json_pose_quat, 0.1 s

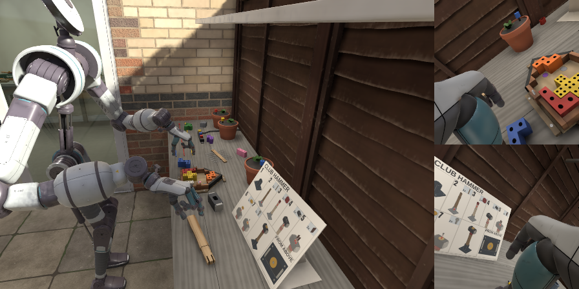R 517 -599 950, 38 -28 -88, 76 -46 47, 36, tips 22 19 153, 22 96 155, 8 54 93. L 542 59 866, 2 0 -100, -99 13 -2, 67, tips 21 2 153, 21 -117 155, 8 -55 93. Base. Camera 453 -1340 1571, 19 89 -42, 98 -20 2
{"right": {"position": [0.517, -0.599, 0.950], "rotation": [0.219, 0.847, 0.473, 0.099], "gripper": 0.036, "thumb": [0.022, 0.019, 0.153], "index": [0.022, 0.096, 0.155], "middle": [0.008, 0.054, 0.093]}, "left": {"position": [0.542, 0.059, 0.866], "rotation": [0.009, -0.659, 0.752, -0.005], "gripper": 0.067, "thumb": [0.021, 0.002, 0.153], "index": [0.021, -0.117, 0.155], "middle": [0.008, -0.055, 0.093]}, "base": [0.000, 0.000, 0.000]}

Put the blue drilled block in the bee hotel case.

{"right": {"position": [0.518, -0.599, 0.950], "rotation": [0.220, 0.848, 0.473, 0.098]}, "left": {"position": [0.539, 0.072, 0.851], "rotation": [0.008, -0.653, 0.758, -0.005], "index": [0.021, -0.116, 0.154]}}
